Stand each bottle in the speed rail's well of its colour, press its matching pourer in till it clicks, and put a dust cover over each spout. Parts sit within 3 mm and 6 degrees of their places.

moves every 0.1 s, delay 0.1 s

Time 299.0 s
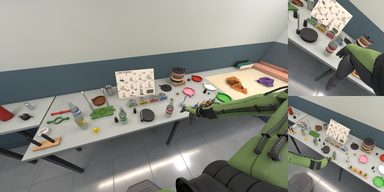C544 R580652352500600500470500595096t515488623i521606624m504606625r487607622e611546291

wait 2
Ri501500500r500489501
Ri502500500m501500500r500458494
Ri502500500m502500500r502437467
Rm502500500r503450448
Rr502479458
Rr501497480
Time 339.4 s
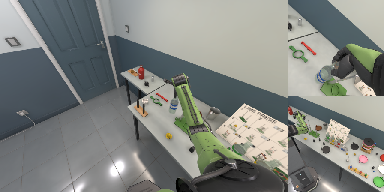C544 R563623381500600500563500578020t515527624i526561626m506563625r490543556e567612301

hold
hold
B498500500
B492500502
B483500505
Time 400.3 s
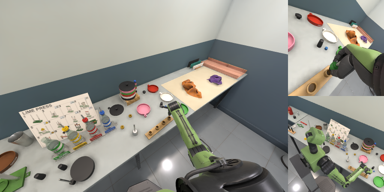C544 R556663376500600500543500590024t516527624i523566625m505564625r490541559e565626283

R481452507500498500500
R481452507500497500500
R481451508500496500500r500501499
R481451508499495500500
R481453508499495500500
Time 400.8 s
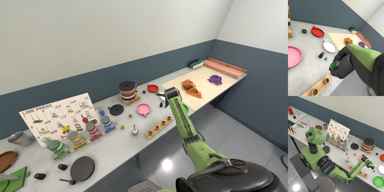C544 R547639379500600501539499592024t516527624i523566625m505564625r490542557e560622292

R482457507500495500500
R485462506500495500500
R488471504500495500500
R492481503500497500500
R496490502
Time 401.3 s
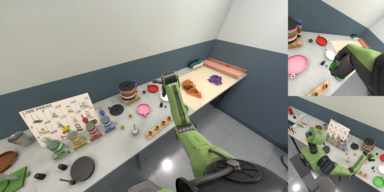C544 R538617382500600500530500595024t516527624i523566625m505564625r490542556e552614304

hold
hold
Rt502532487r500501499
hold
B500500504
B500500512
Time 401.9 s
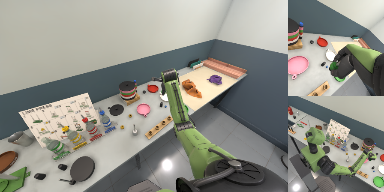C544 R537615383500600500529500596024t515527624i523566625m505564625r490543555e550613306

B501500521
R498500500 B502500529
R498500500500499500500 B502500537
B502500545
B502500551
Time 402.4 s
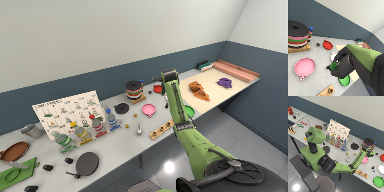C544 R537615383500600500529500596024t515527624i523566625m505564625r490543555e549613307

R499500500500500500500 B502500557
R499500500 B502500563
B503500568
B504500572
B504500576
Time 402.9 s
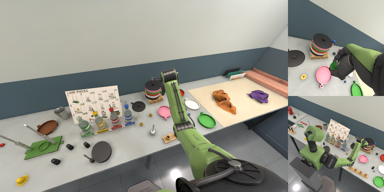C544 R537615383500600500528500596024t515527624i523566625m505564625r490543555e550613306

B503500579
B503500581
R499499499 B504500582
Rt501532487 B504500581
B503500582
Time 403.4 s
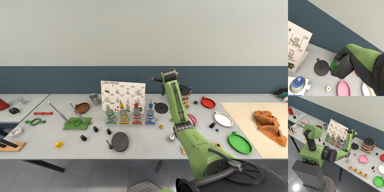C544 R537615383500600500528500596024t515527624i523566625m505564625r490543555e550613306

B503500580
B504500577
B504500573
B503500569
B503500565
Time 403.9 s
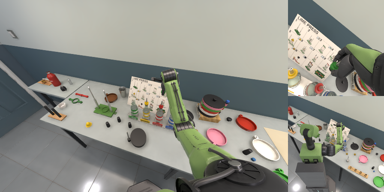C544 R537615383500600500528500596024t514527624i523566625m505565625r490543555e548613307

B503500559
B502500552
B502500545
B502500538
R501500500 B501500531
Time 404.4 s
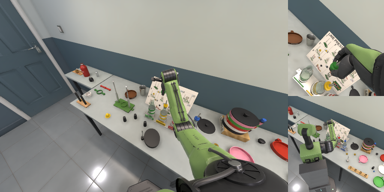C544 R537615383500600500528500596024t514527624i523566625m505565625r490543555e551613306

R501500500 B501500523
B501500514
R501499499 B500500506
hold
hold
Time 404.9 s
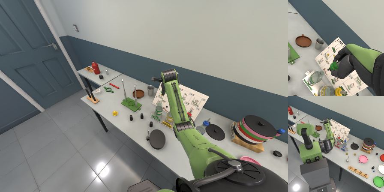C544 R537615383500600500529500596024t514527624i523566625m505565625r490543555e551613306

hold
hold
hold
R497509501500499500500t503532487m500484493
R494519501500497500500
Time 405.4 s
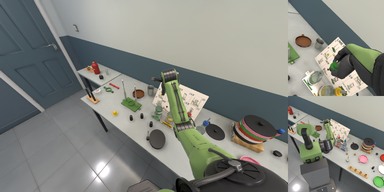C544 R537615383500600500529500596024t514527624i523566625m505565625r490543555e551613306

R493528501500497500500
R494533501500497500500
R496531500500497500500
R499524500
R500518500
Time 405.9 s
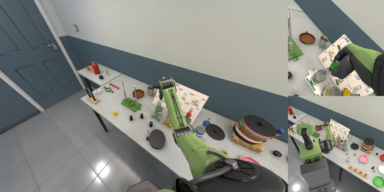C544 R534629383500600500523500597024t514527624i523566625m505565625r490543555e550618300

R500513500
R499512499500499500500
R499512499
R500512500
R500510500
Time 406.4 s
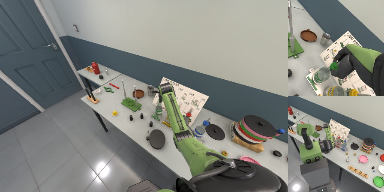C544 R534637383500600500522500598024t514527624i523566625m505565625r490543555e550621296

R500506500
hold
hold
R500502500t502517495i499491497m500492497
R500501500t500501500i500499500m500499500
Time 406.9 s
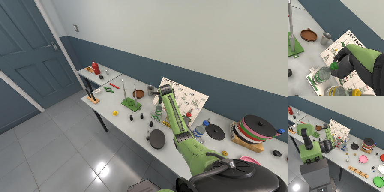C544 R534639384500600500522500598024t514527624i523566625m505565625r490543555e551622296

R500500500t500499500i500502500m500501500
R500498500t500498500i500503500m500503500
R500494500t500497500i500504500m500504500
R500490500
R500488500t500497500m500502500r500500501
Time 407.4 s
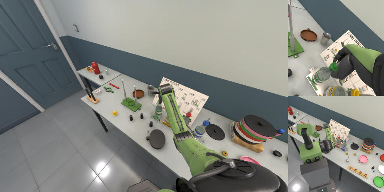C544 R534637383500600500522500598033t514522624i523570625m505569625r490543555e550621296

R500489501500501500500t500499500r500498505
Rt501501500m501501500r500499505
R500498500r500499505
Rm501501500r500499505
Rr500499505
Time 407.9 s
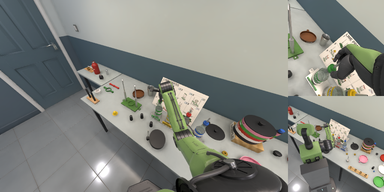C544 R534634384500600500523500597034t515522624i523571625m506570625r490542561e550620298

R500500500r500499504
hold
Rt500508500i500492500m500491500
R500499500t500512500i500488500m500488500
Rt500511500i500488500m500488500
Rt500503500i500494500m500494500
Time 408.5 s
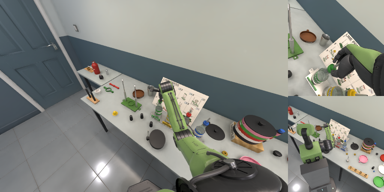C544 R534634384500600500523500597020t515529624i523564626m506564626r490540566e550620298

R500501500t500503500i500497500
R500502500t501504499i500497499m500498499
R500506500t501507498m500497498r500500498
R500511500500499500500t501508498i499495499m500495498r500500497
R500516499i499496499m500496499r500500497
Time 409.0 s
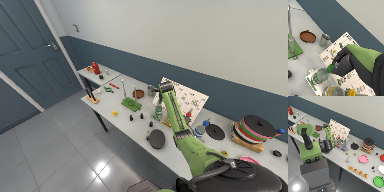C544 R534634384500600501523499597010t515533624i524558625m506557625r490540566e550620298

R500522499r500500497
R500528500498499500500r500501498
R501532500i499495499
R502534500
R502532501r500500499
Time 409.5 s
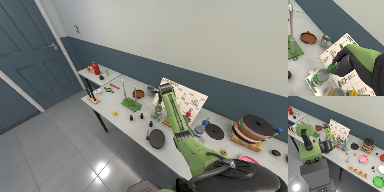C544 R534636386499600504521496598012t514531625i524559626m506557625r490541561e550621299

R501527500t502512497m500496499
R501518500t502514496i499494498r500500498
R501511500494501499500
R501504500t502516496i499493498m500494498r500501498
R501500499t503517495r500501498
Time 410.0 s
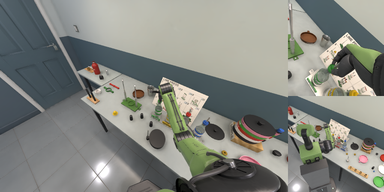C544 R534635384500600501522499598012t514530625i524558625m506556625r490541559e550620298

R501500499499501500500t503518495i498492497m500493497r500501498
Rt502516496r500501498
Rt501512497i498493498m500495498
Rt501510497i499495498m500496498
Rt501506499i499497499m500498499
R500500500t500501500i500499500m500499500
R500497500t500499500i500501500m500501500
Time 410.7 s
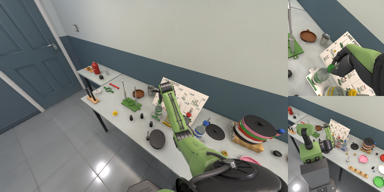C544 R534635384500600500523500597013t514530625i524559626m507557625r490543556e550620297

R500491501t500498500i500502500m500503500
R500483501t500497500i500504500m500504500
R500475500500501500500t500493500i500509500m500510500r500499503
R499473500t501486500i499516500m500517500r500499505
R496479501500499500500t501488499i499515499m500516499r500499505
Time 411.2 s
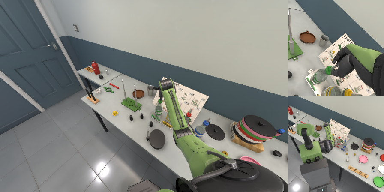C544 R534628384500600500524500597022t514526625i525564626m507562626r490543557e550618300

R491491502500497500500t501493499m500510500r500499505
R484506502500494500500m500504500r500499504
R478521502500491500500i500501500r500499504
R473532501500489500500r500499502
R470537500500487500500
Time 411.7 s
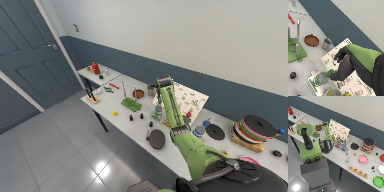C544 R528627385500600500515500599048t515515624i524579625m507578625r490541565e545617301

R470539498500487500500
R470541496501488500500
R471542494501489501500
R471542493500489500500
R472542494500489500500
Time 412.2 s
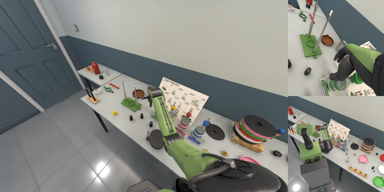C544 R512649383500600500492500600049t515515624i524579625m507578625r490540566e536624293

R473540495500491500500
R475536495500492501500
R479530496501493500500
R485522497501495500500
R491514498
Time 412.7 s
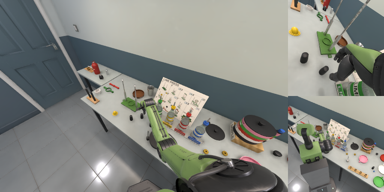C544 R499669381500600500475500597049t515515624i524579625m507578625r490540566e529626288

R496506499500499500500
hold
hold
hold
R499504500t500503500i500498500m500497500
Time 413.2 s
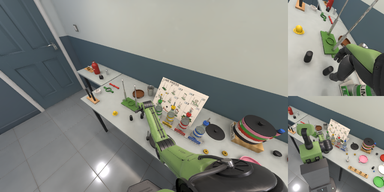C544 R496673380500600500473500596049t515515624i524579625m507578625r490540566e528626288

R499509500t500505500i500495500m500495500
R499514500t500505500m500495500
R499516500500500500500t500504500i500495500m500495500
R499515500t500504500i500496500m500495500
R500513500t500504500i500496500m500495500
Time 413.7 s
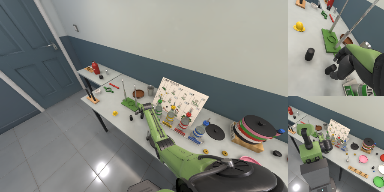C544 R496679380500600500472500596037t515520624i524573625m507572625r490540566e527626288

R500511500t500504500i500496500m500495500
R500508500t500504500i500496500m500495500
Rt500504500i500496500m500495500
Rt500504500i500496500m500495500
Rt500504500i500496500m500495500
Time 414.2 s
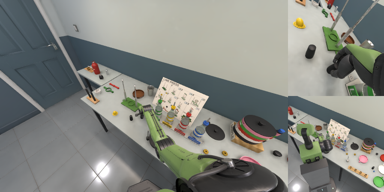C544 R496683380500600500472500596023t515527624i524566625m507563626r490540566e527626289

Rt499500500i500496500m500499500
Ri500496500
Ri500496500
R500499500i500495500
R500490500i500497500
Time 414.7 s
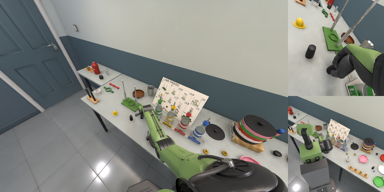C544 R496683380500600500472500596021t515525625i524560626m507563626r490540566e527626288

R501478500t501507499i500499499m500497499
R503464500500501500500t502511497i499498498m499495498r500500497
R506455500500502500500t501509498i499498499m500497499
R509451501500503500500t501508498i499496499m500496498r500500497
R512449501500504500500t501509498i499495499m500495498r500500497
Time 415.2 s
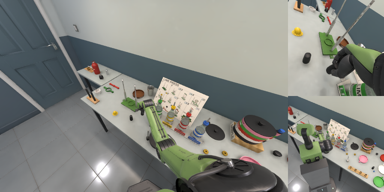C544 R498666380500600500475500597019t515528624i524561625m506562625r490540563e528626288

R515449502500506500500t501510498i499494498
R517450502499507500500t501512497i499494498m499494498r500500497
R519451502499507500500t501513497i499493498r500501497
R521450502500508500500t501514496m500493497
R525452502500510500500r500501498
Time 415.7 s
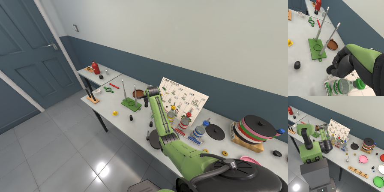C544 R507639381500600500486500599018t515528624i524560625m506561625r490541559e532623294

R528454502499511500500r500501498
R531457502499512500500
R534461503500514500500
R536471503500514500500t501509498i499495498m500496498r500501499
R535480503500514499500
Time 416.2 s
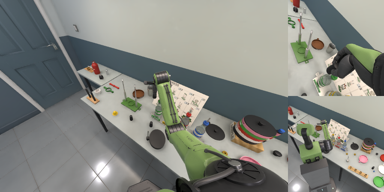C544 R523615382499600501510500599017t515528624i524560625m507561625r490542556e540615304

R528491502499511500500
R519499502500507500500
R510502501500504500500
hold
hold
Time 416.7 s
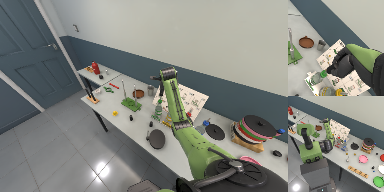C544 R534612383500600500525500597018t515528624i524560625m507561625r490543556e548612307

hold
R500506500500499499500
R499514501
R499518501
R499519500500500500500
R499521500
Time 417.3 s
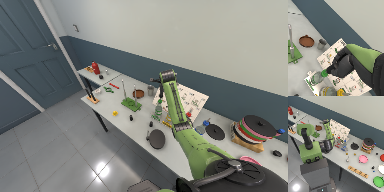C544 R534617383500600500524500597018t515528624i524560625m507561625r490543556e549614305

R500522499500499500500
R500518499
R499514500
R499508500
hold
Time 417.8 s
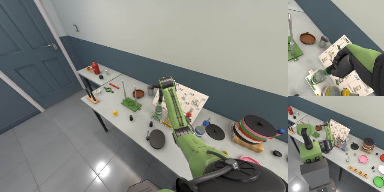C544 R534628383500600500523500597018t515528624i524560625m507561625r490543556e549618300

hold
Rt501512497i499494498m499495498
Rt501510498i499495499m499496499
R500500500t500503500i500499500m500499500
R500498500t500499500i500501500m501501500
R500493500t500498500i500502500m501502500
R500486500t500497500i500503500m500503500
